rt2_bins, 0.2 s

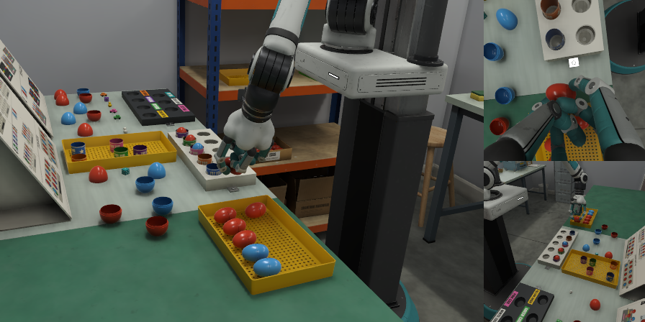R 476 307 90, 8 -40 -91, -48 79 -38, 20, tips 0 29 98, 23 -7 149, 5 -12 115, -6 -11 115, -22 -7 148. Camera 815 1249 527, -32 -86 -39, -94 33 5

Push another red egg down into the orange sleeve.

0 133 94 129 106 110 121 219 128 128 128 128 128 128 128 128 128 128 128 128 128 128 128
